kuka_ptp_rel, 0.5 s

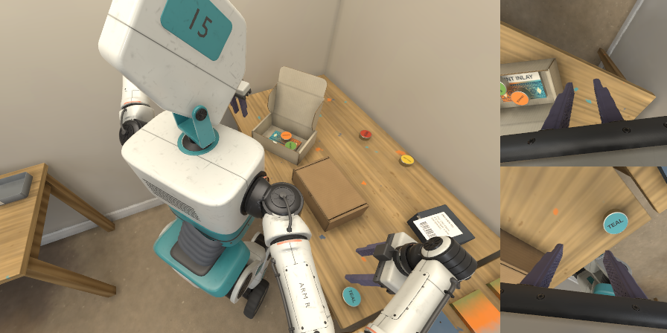R joints 91 143 -84 125 113 -101 -102, 95 -465 97, 1 34 -94, -100 5 1, 75. L joints 127 36 -118 111 -73 72 -116, 451 152 142, 18 -1 -98, 5 100 0, 37. Torso joints 265. Base. Camera -183 -330 794, 49 35 -80, 52 -85 -6

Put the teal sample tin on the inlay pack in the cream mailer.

R: PTP_REL {A1 -8.33, A2 3.01, A3 -1.45, A4 -8.33, A5 -0.38, A6 0.39, A7 -27.26}
R: GRIP(77.7)
L: PTP_REL {A1 0.24, A2 0.00, A3 0.19, A4 -0.18, A5 0.35, A6 0.32, A7 -0.20}
SET_torso({t1 -2.8})
